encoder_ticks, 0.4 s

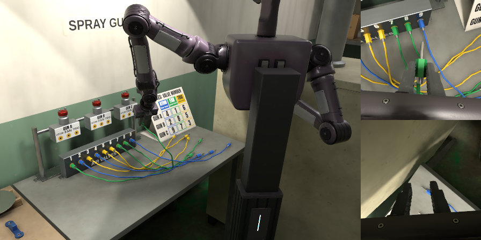R joints -35 12 -11 138 2 -74 111, 354 -172 215, 45 6 -89, -89 12 -44, 28. L joints 22 124 -86 133 2 -21 113, 267 490 238, 46 20 -87, 40 -92 1, 16. Torso joints 903. Base. Camera -1105 417 846, 91 -8 -40, -7 -100 3
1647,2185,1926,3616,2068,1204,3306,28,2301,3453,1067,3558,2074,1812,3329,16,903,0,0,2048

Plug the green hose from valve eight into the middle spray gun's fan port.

1647,2184,1927,3616,2067,1204,3305,28,2318,3503,1060,3450,2020,1898,3483,0,903,0,0,2048
